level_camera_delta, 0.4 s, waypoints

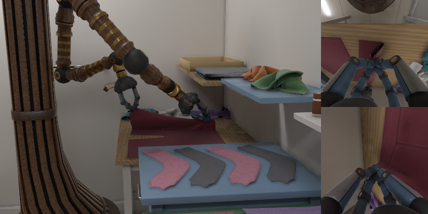R 244 460 1933, 75 65 11, -56 53 64, 2, tips 0 -9 181, 11 -1 184, -2 13 178, -7 2 182. L -158 406 1963, 29 96 -2, -73 24 64, 6, tips 0 13 174, 10 -1 171, 2 -13 173, -10 2 171. Camera 1282, 0 20 98, 100 1 0

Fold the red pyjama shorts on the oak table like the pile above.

R504487464500498499498t500531478i452501465m502465473r547498466 L506473433499501495494t500486490i480501487m498522484r519498486
